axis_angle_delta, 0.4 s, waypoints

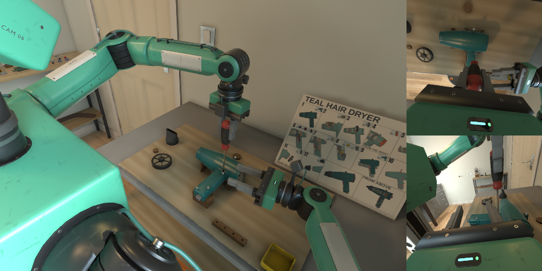R 471 -176 177, -17 99 0, 99 17 -1, 56. L 534 -91 250, 0 -1 -100, -6 -100 1, 29. Base. Camera 39 -394 651, 64 51 -58, 63 -77 2

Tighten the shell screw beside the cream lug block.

right position: 0.0 0.0 0.0; rotation: 0.90 -0.25 0.36 0.1
left position: -0.1 0.2 0.0; rotation: 0.01 0.00 1.00 52.6; gripper: 0.0
base: 0.0 0.0 0.0
